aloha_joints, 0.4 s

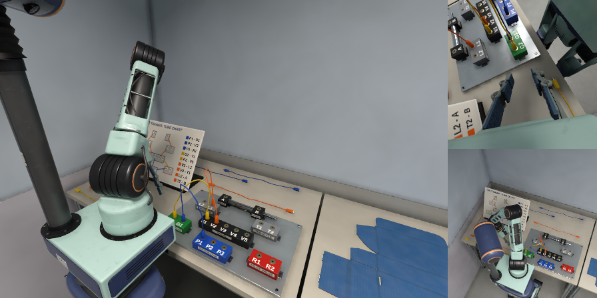R joints -21 38 37 123 -36 70 6, 244 151 102, -10 -60 -80, -98 18 -1, 46. Torso joints 410. Base. Camera -251 -463 617, 80 46 -39, 51 -86 2
[-0.371, 0.656, 0.645, 2.139, -0.634, 1.225, 0.099, 0.33, 0.410, 0.000, 0.000, 0.000]

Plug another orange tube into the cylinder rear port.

[-0.513, 0.852, 0.603, 2.066, -0.645, 1.278, 0.249, 0.33, 0.411, 0.000, 0.000, 0.000]
